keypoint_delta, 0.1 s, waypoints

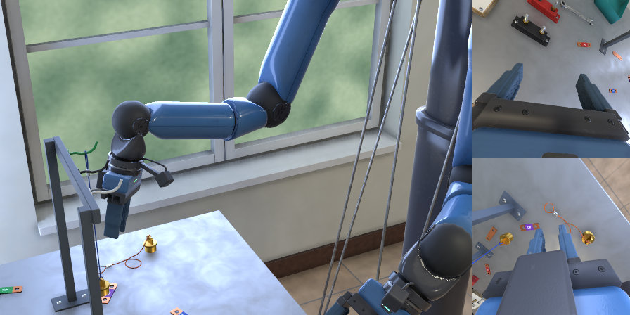R -244 757 1152, -20 96 -18, 18 21 96, 28. L 143 721 742, -67 70 -26, -60 -28 75, 94. Base. Camera 849, 0 46 89, 100 1 0

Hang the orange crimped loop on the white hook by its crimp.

R484509492530509513506499516 L500500500 B500500500
